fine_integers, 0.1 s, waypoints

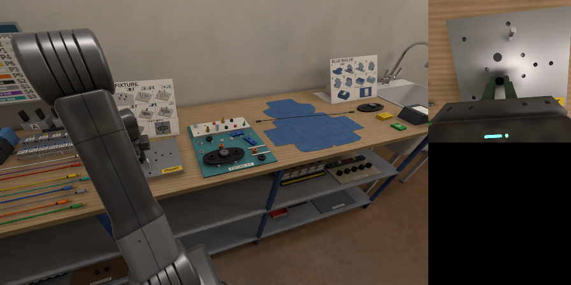R 574 -12 59, 20 -4 -98, -18 -98 0, 18. Camera -92 -38 627, 69 -35 -63, -45 -89 0
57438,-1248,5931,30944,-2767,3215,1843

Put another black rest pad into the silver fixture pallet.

57458,-1200,4850,30963,-2638,3242,843
